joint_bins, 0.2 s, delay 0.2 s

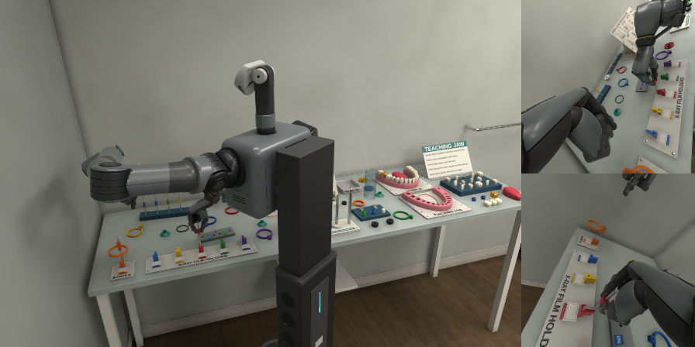R joints 14 22 -66 125 3 -76 44, 351 98 952, -8 10 -99, 81 59 0, 0, tips 17 35 123, 24 55 124, 6 45 64, -14 42 56. L joints 27 102 -29 120 127 -55 -49, 468 300 1107, -1 1 -100, -35 94 1, 0, tips 24 -43 81, 23 -47 124, 6 -44 75, -13 -40 67. Torso joints 768. Base. Camera -753 868 1754, 64 -66 -40, -73 -68 -4

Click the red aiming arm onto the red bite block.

127 128 128 127 127 130 128 0 128 128 128 128 128 128 128 128 128 128 128 128 128 128 128 128 128 128 128 0 128 128 128 128 128 128 128 128 128 128 128 128 128 128 128 128
